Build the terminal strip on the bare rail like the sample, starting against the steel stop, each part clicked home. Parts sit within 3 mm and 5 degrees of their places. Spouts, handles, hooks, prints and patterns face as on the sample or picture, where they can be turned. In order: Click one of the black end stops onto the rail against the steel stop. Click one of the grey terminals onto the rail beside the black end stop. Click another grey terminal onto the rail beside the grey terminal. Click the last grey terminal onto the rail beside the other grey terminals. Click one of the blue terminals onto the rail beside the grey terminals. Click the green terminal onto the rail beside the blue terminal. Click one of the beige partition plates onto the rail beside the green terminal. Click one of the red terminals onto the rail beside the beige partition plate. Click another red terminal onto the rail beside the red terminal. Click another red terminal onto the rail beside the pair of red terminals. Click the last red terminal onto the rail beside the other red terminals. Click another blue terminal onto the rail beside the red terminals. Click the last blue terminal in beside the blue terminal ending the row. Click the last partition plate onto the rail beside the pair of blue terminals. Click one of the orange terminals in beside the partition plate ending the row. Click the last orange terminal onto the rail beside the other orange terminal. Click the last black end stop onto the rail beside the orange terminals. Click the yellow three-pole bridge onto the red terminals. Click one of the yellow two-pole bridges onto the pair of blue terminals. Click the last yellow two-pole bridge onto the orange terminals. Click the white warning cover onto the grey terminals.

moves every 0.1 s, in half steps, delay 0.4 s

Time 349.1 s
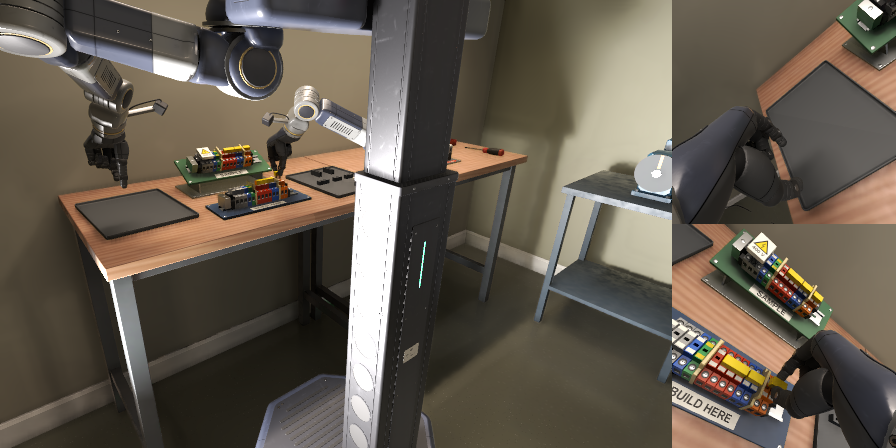C523 R460583542498600503436496576001t515536624i516558625m506545563r490542556l478542551e544569546 L375574480499600500564501423028t515483625i515423625m506457574r490460566l479461559e405493387

R503504500
R503506500
R503508500
R503508500
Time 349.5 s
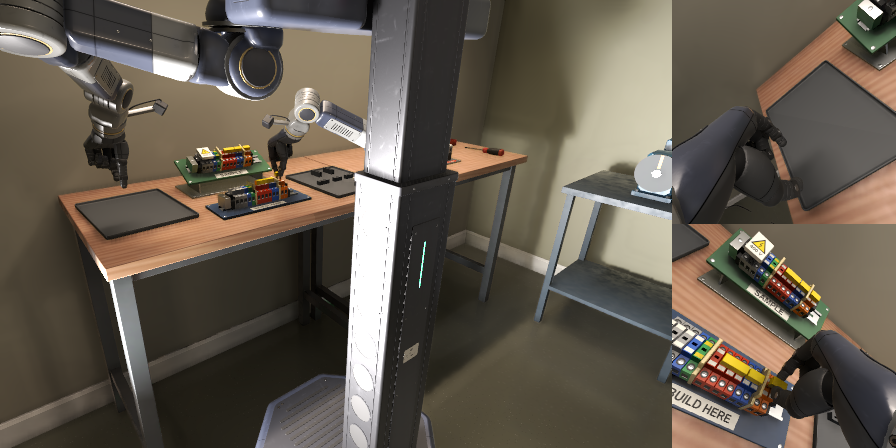C523 R460584541497600505437494578001t515536624i516558625m506545563r490542556l478542551e544569545 L375574480499600500564501423028t515483625i515423625m506457574r490460566l479461559e405493387

hold
R503500500
hold
hold
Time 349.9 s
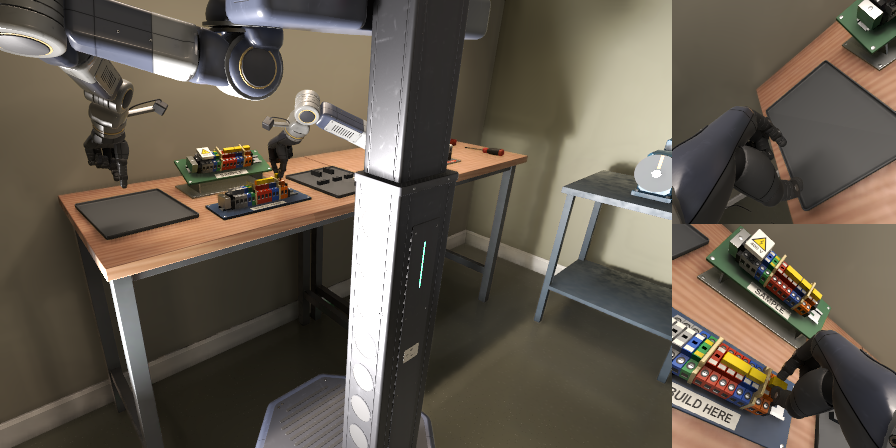C523 R460585541497600505437494578001t515536624i516558625m506545563r490542556l478542551e545570545 L375574480499600500564501423028t515483625i515423625m506457574r490460566l479461559e405493388

R503502500t501514495i502487496r500501500
R503506500t501512496i502489496
Rt500504499i500496499
Rt500499500i500501500r500499500
Rt500497500i500502500
Rt501496500i500503500
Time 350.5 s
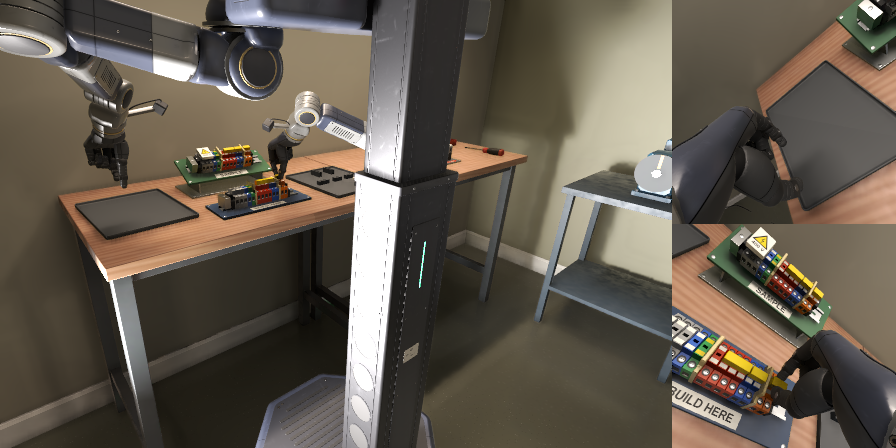C523 R460586541497600505437494578000t515536624i516558625m506545563r490542556l478542551e546570544 L375574480499600500564501423028t515483625i515423625m506457574r490460566l479461559e405493388

Rt500496500i499504500
Rt500496500m500500502r500500501l500499501
Rt500497500i500503500r500498503l500499503
Rt500497500i500502500m500499507r500499506l501498506
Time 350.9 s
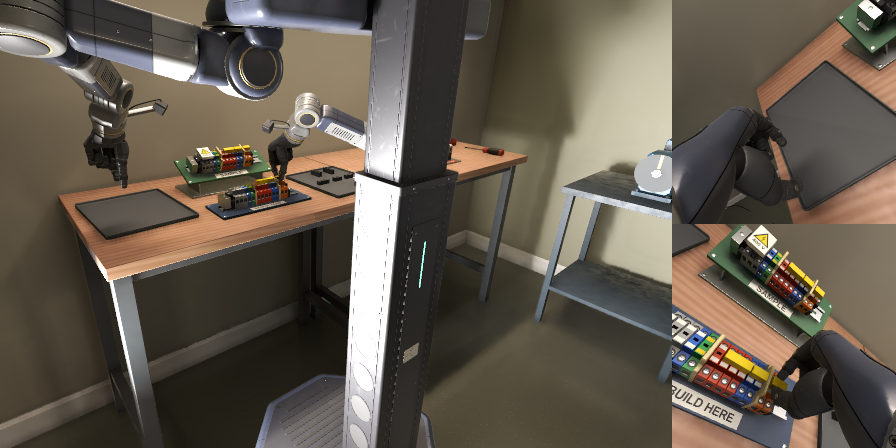C523 R461587541497600505437494578003t515534624i516560625m506545562r490542556l478542550e546570544 L375574480499600500564501423028t515483625i515423625m506457574r490460566l479461559e405493387

Rm500499504r500499504l500500504
R503498500m500499507r500500503l500500502
R503490500m500500505r500500502l500500502
R504480498m500500505
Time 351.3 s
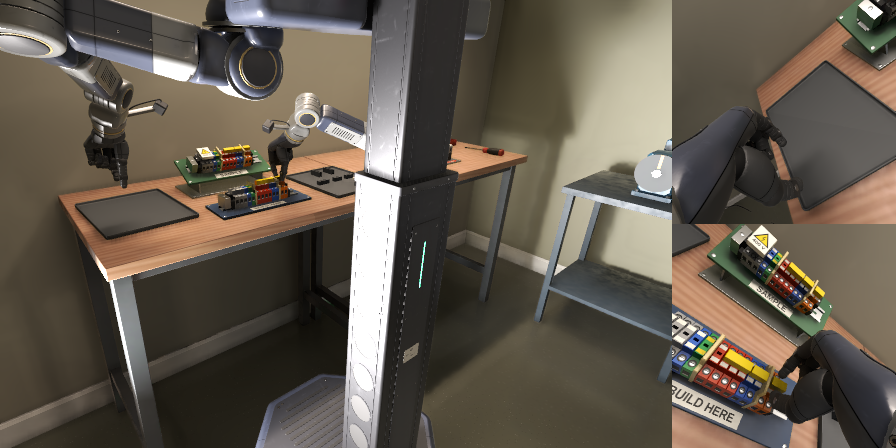C523 R461587541497600505437494578010t515530624i515564625m506545564r490541557l478541552e546570544 L375574480499600500564501423028t515483625i515423625m506457574r490460566l479461559e405493387

R509478492497500498500r500500502
R514484485494498495500r500500502l500500502
R514498485494498495500r500500502
R511508488495498496500r500500502
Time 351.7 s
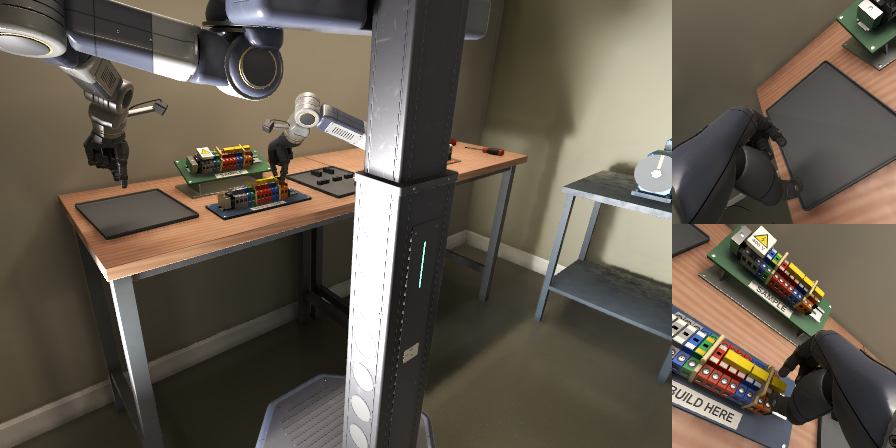C523 R461586541497600505437494578011t515528624i515566625m506543571r490540562l478540556e546570544 L375574480499600500564501423028t515483625i515423625m506457574r490460566l479461559e405493388

R508516493l501499501
R504518498
R503524500498500499500e512502497
R504530501i500501501
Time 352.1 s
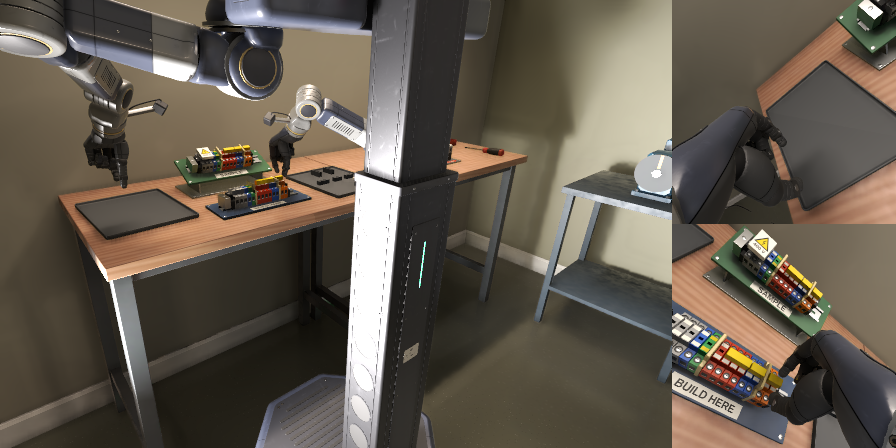C523 R462583539499600502437498577012t515528624i515566625m507543574r490540565l478540559e544570545 L375574480499600500564501423028t515483625i515423625m506457574r490460566l479461559e405493387

R503534500i500502501
R504538498
R505538496i499505502
Ri499507503
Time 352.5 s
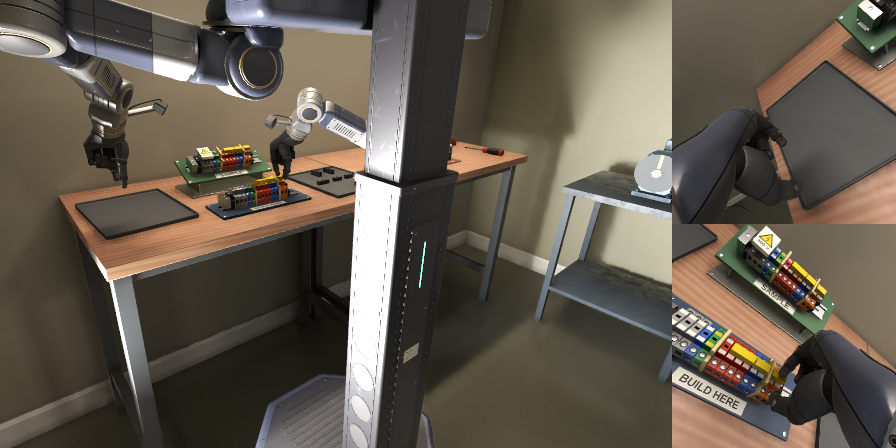C523 R463585538498600502436497577011t515528624i515564625m507543574r490540566l479539560e546570544 L375574480499600500564501423028t515483625i515423625m506457574r490460566l479461559e405493388

R506526495i498508503
R508514493i498509504
R506502495
R504494498i499507502
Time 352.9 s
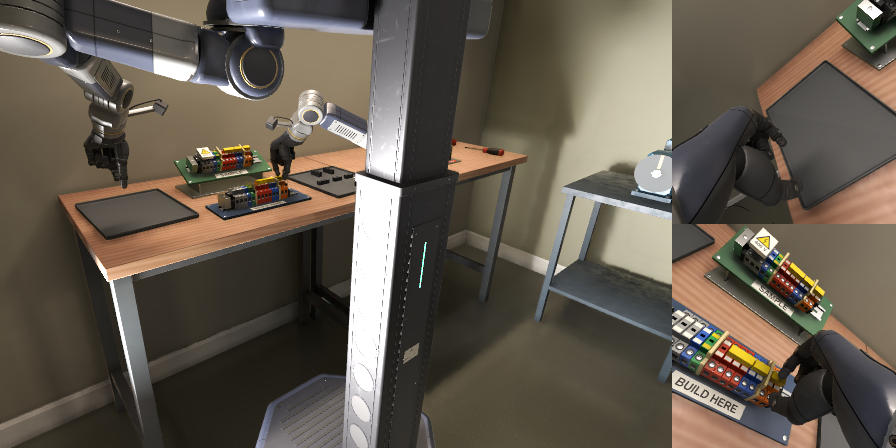C523 R462585539496600503436495577010t515528624i516561623m507543574r490540566l479539560e547570543 L376574479499600500564501423028t515483625i515423625m506457574r490460566l479461559e404493388

R496492509i499506501
R490492517500500500500i500502500
R490500517503500502500i501497499
R494514511503500502500i501496499
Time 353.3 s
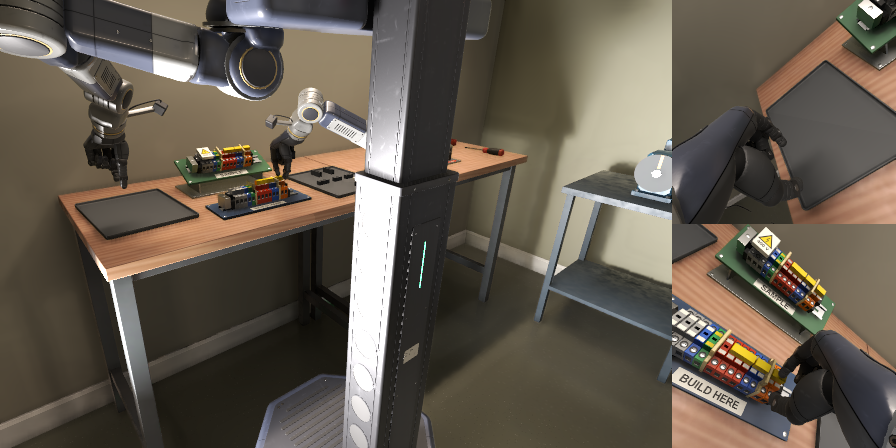C523 R463584538499600501436498577012t515528624i515565626m507543574r490540566l479539560e545570544 L375574480499600500564501423028t515483625i515423625m506457574r490460566l479461559e405493388

R499518504503500502500i500496499
R502516501
R500510500
hold
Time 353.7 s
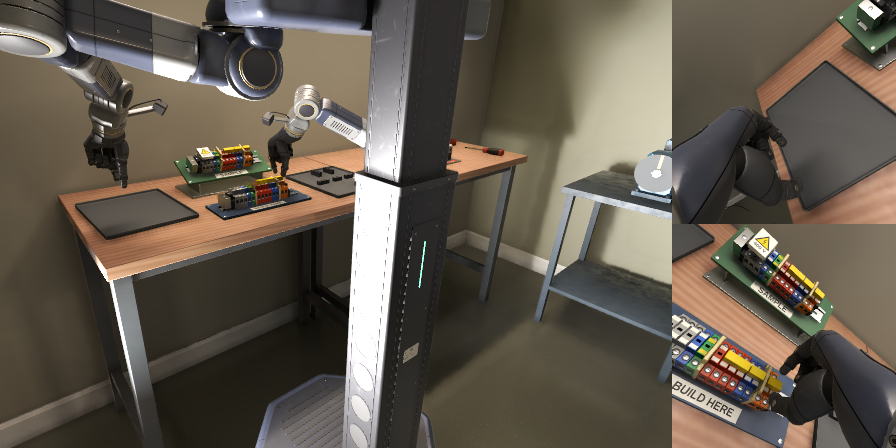C523 R461584541499600502436498577014t515528624i515569627m507543574r490540566l479539560e543569545 L375574480499600500564501423028t515483625i515423625m506457574r490460566l479461559e405493388

R503500500
Rt500502501i501495500
Rt500503501i501494500
Rt500504500i501494500
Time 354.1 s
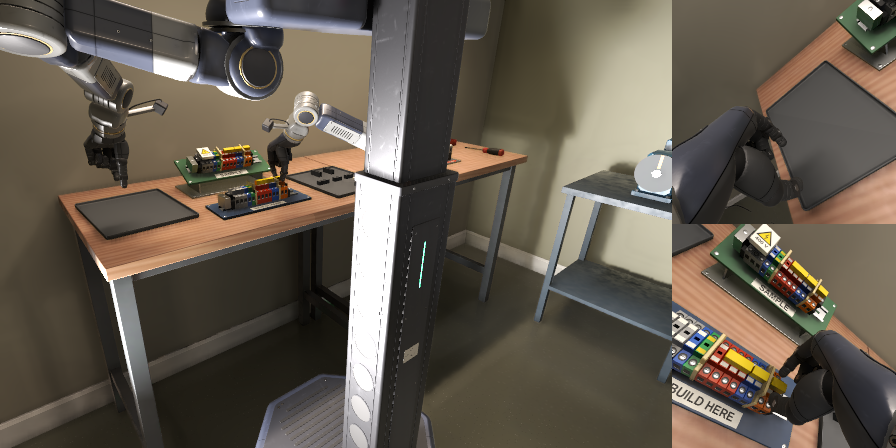C523 R460587542498600503436497577012t515528624i515566626m507543574r490540566l479539560e545570544 L375574480499600500564501423028t515483625i515423625m506457574r490460566l479461559e405493387

Rt500506500i500496500
Rt500503499i500497499
Rt500508498i501492497m500500499r500500499l500500499
Rt501513496i502486495m500500497r500500497l500500497
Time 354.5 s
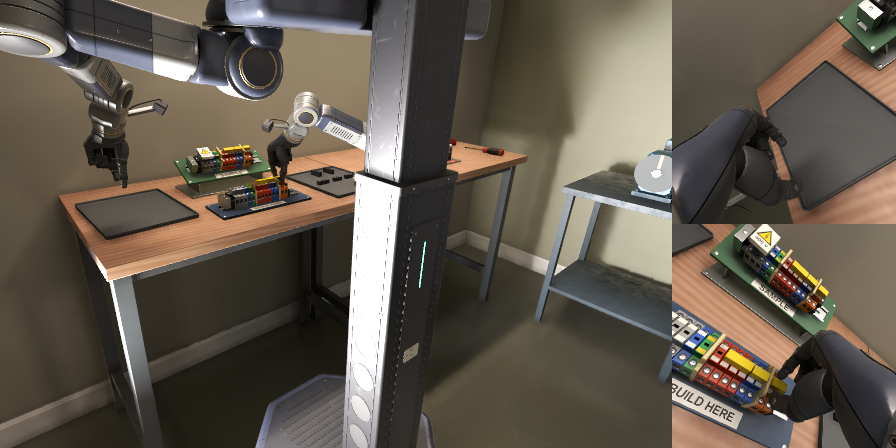C523 R460587542498600503436497577008t515530625i516561626m507543574r490540566l479539560e546570543 L375574480499600500564501423028t515483625i515423625m506457574r490460566l479461559e405493388

R503498500t502517495i503483494l501500497
R503496500m500500497r500500497
Rm500500497r500500497l501501497
R503494500t501514495i502486495m500500497
Rt501510496i502489496m500500497r500500497l500500498
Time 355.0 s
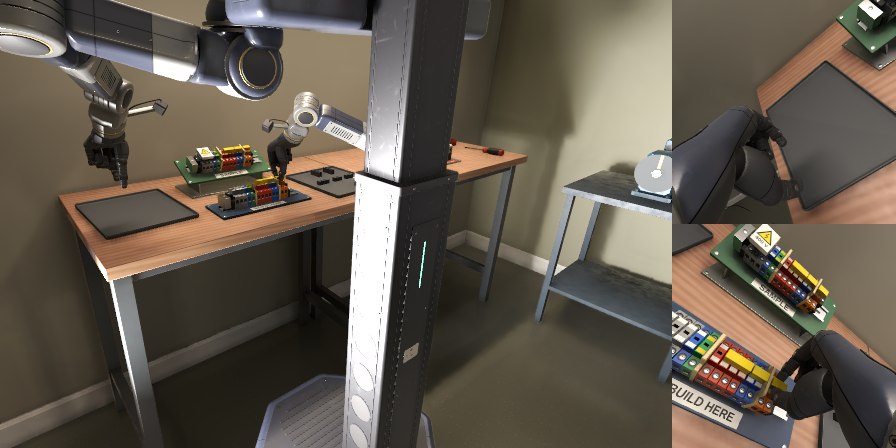C523 R460587542498600503436497577001t515534624i516557625m507544573r490540565l479539558e546570543 L375574480499600500564501423028t515483625i515423625m506457574r490460566l479461559e405493388

Rt500508497i501492497m500500497r500500497l500500498
Rt500506498i501494498m500500497l500500498
Rm500500497r499501498l500501499
Rt501506498i501495498m500500499
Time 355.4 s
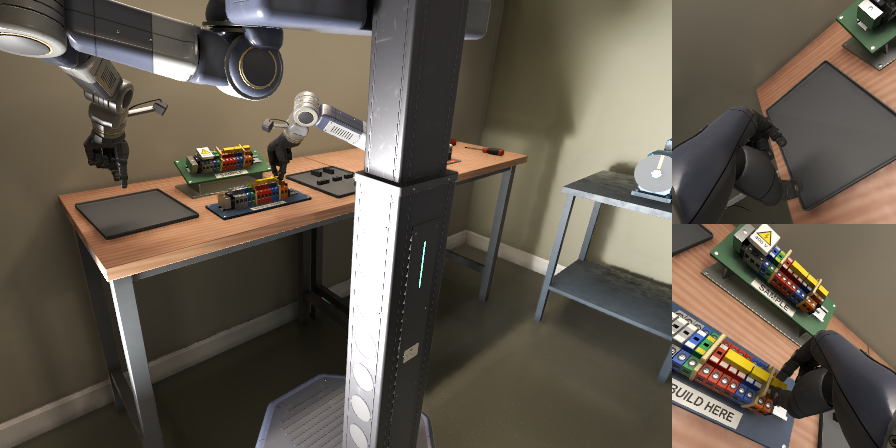C523 R460587542498600503436497577000t515535624i516557625m507544569r491540561l479540555e545570543 L375574480499600500564501423028t515483625i515423625m506457574r490460566l479461559e405493387

Rt500502499i500498499m500500501r500500501
R503494500t500499500i500501500l500499501e497494508
R503492500t500498500i500502500e496494509
R504492501t500497500i500503500
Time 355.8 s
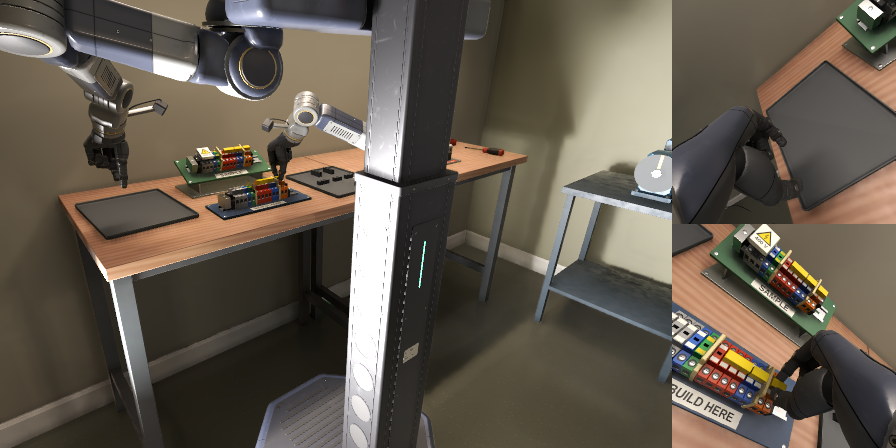C523 R460587542498600503436497577002t515534624i516557625m507544565r490540558l479540553e545570543 L375574480499600500564501423028t515483625i515423625m506457574r490460566l479461559e405493387

R514488505t500495500i499505500m500500501
R526480512t500488500i499513500m500499503r500500502l500500502
R551480529t500481500i499520500m500500505l501499503
R573486545t500483500i500518500m499500505r499501504e584496486
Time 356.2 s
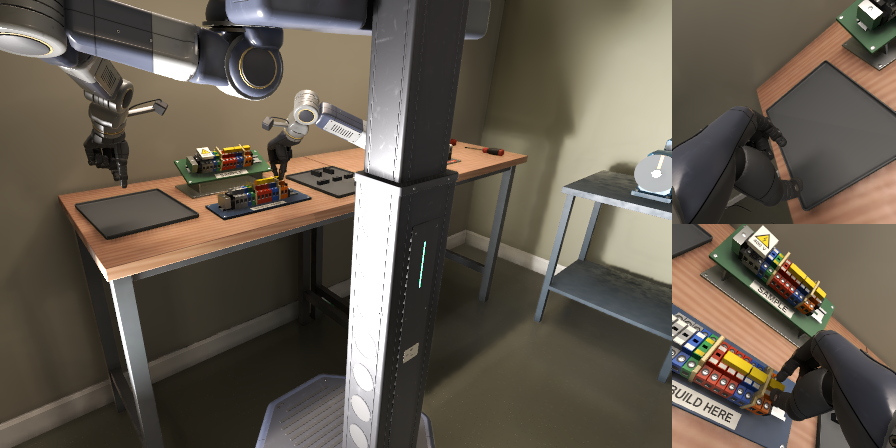C523 R460586542498600503436496577004t515533624i516559625m507544566r491540559l479539553e545570545 L375574480499600500564501423028t515483625i515423625m506457574r490460566l479461559e405493387

R589492552i500511500m499500504r500500504l501499502e607490478
R595496557500498500500t500496500m500500503r500501503l500500502e615484467
R597500558m500500502r500500502e617478458
R595500560500498500500r500500502l500500501e612468452
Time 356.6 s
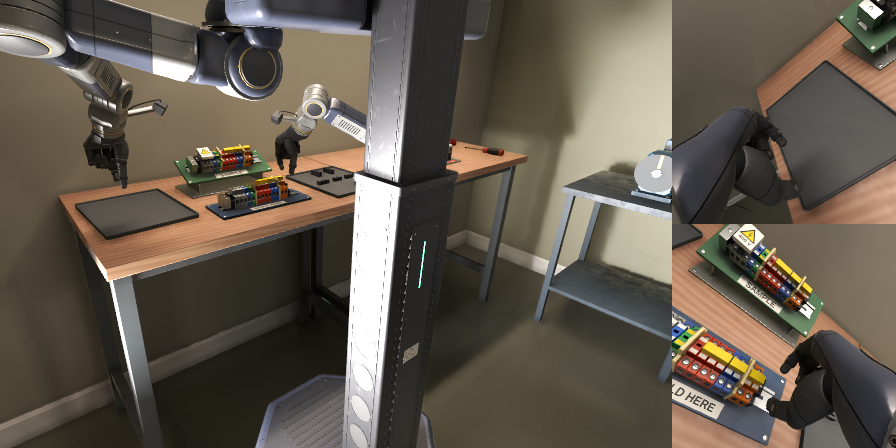C523 R468582546498600503436496577027t515518624i515575626m507543570r491540561l479539556e550569544 L375574480500600500564501423028t515483625i515423625m506457574r490460566l479461559e405493388

R595500560l500500501e603460447
R597500558500498500500e593456443
R597500558l500501501e579456442
R594500558499498502500e569450449
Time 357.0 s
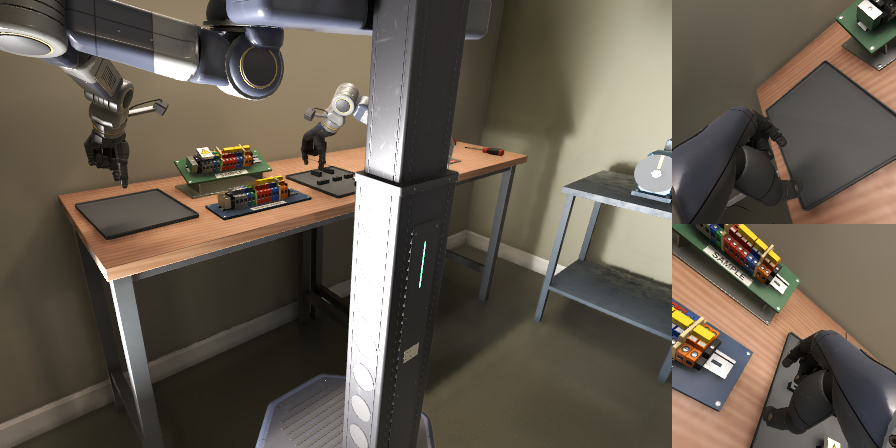C523 R488581559498600503435496576037t515511624i515582625m506543574r490540565l479538558e575566537 L375574480500600500564501423028t515483625i515423625m506457574r490460566l479461559e405493387

R575504547e573410483
R559510535e576362515
R551514529e562348524
R544524525500500500500e534386518
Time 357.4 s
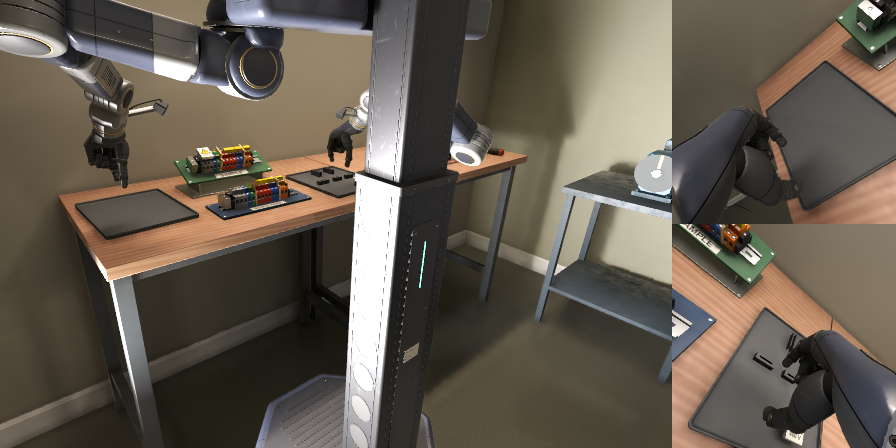C523 R508582572497600503434496575037t515511624i515582625m506543574r490540566l479539559e595557525 L375574480499600500564501423028t515483625i515423625m506457574r490460566l479461559e405493388

R534536521e513438510
R523538512e504474505
R512528504e502488504
R503516500
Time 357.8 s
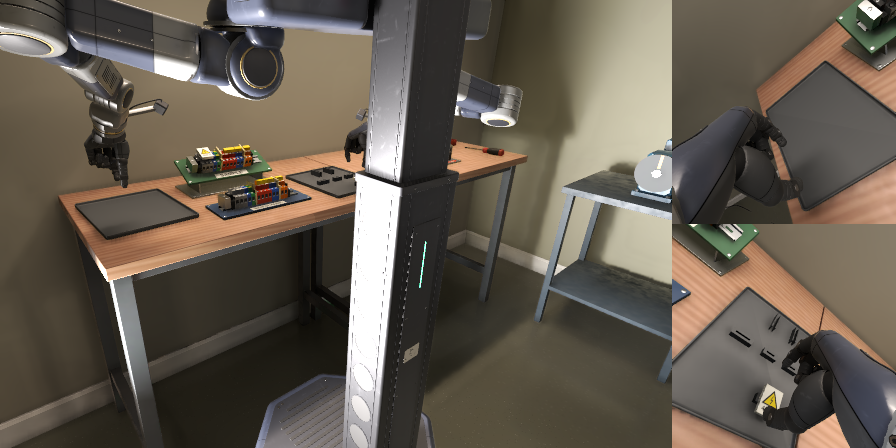C523 R521584580497600502433497574037t515511624i515582625m506543574r490540566l479539559e610531525 L375574480499600500564501423028t515483625i515423625m506457574r490460566l479461559e405493388

hold
hold
hold
hold
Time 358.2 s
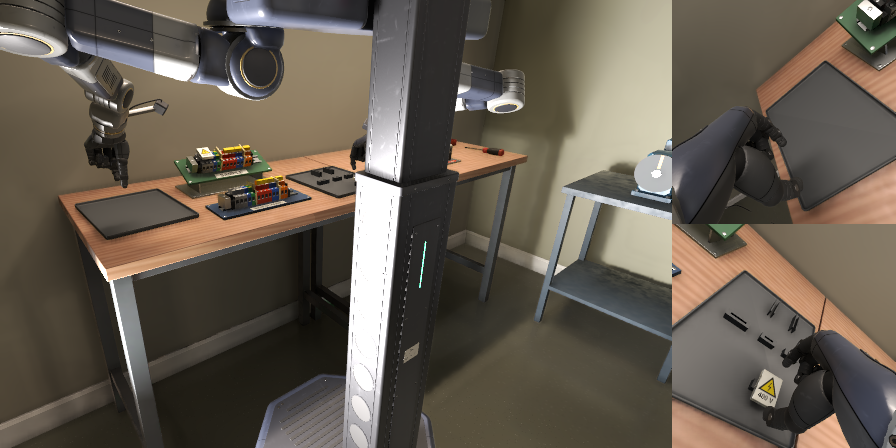C523 R525591582497600502433496574037t515511624i515582625m506543574r490540566l479539559e612522526 L375574480499600500564501423028t515483625i515423625m506457574r490460566l479461559e405493388

hold
hold
R500500497
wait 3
R501506498e498490509
R501516498498498499500e496490515
